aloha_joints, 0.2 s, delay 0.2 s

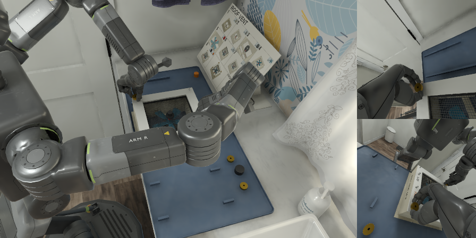R joints 93 27 -101 52 129 -104 -120, 503 -205 113, 0 0 -100, -84 55 0, 17, tips 15 31 124, 23 63 125, 6 64 125, -10 40 63, -21 40 57. L joints 122 0 -128 100 115 -88 170, 385 71 112, -1 0 -100, -1 -100 0, 18, tips 16 -31 124, 24 -64 125, 6 -62 125, -10 -40 65, -21 -39 58. Torso joints 347. Base. Camera 38 -630 822, 42 53 -74, 80 -61 2
[2.122, -0.008, -2.239, 1.742, 1.999, -1.541, 2.968, 0.19, 0.016, -0.031, 0.124, 0.024, -0.064, 0.125, 0.006, -0.062, 0.125, -0.010, -0.040, 0.065, -0.021, -0.039, 0.058, 1.632, 0.471, -1.764, 0.912, 2.256, -1.807, -2.095, 0.18, 0.015, 0.031, 0.124, 0.023, 0.063, 0.125, 0.006, 0.064, 0.125, -0.010, 0.040, 0.063, -0.021, 0.040, 0.057, 0.347, 0.000, 0.000, 0.000]

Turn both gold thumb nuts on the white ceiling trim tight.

[2.033, 0.221, -2.076, 2.094, 1.390, -1.540, 2.542, 0.02, 0.015, -0.040, 0.121, 0.023, -0.058, 0.124, 0.006, -0.058, 0.124, -0.010, -0.040, 0.061, -0.021, -0.040, 0.055, 1.668, 0.773, -1.776, 1.318, 2.288, -1.243, -1.334, 0.02, 0.016, 0.039, 0.122, 0.023, 0.060, 0.124, 0.006, 0.060, 0.123, -0.010, 0.040, 0.059, -0.021, 0.039, 0.054, 0.347, 0.000, 0.000, 0.000]
